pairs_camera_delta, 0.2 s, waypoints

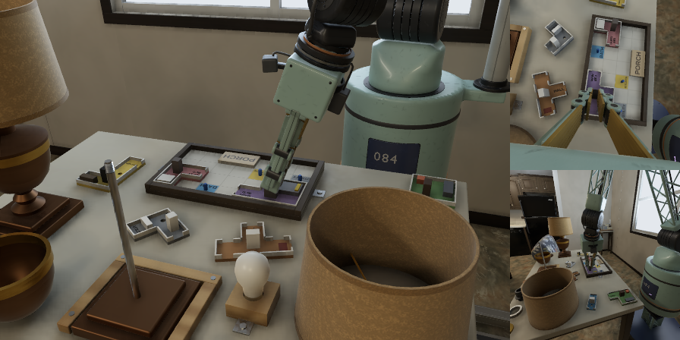R 36 12 845, -28 77 57, 34 -48 81, 13. Camera 492, -3 -87 -50

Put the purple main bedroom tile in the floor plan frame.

position x=+0 y=+1 z=+0 rotation rx=+0.0 ry=+0.1 rz=+0.0 grip=+14
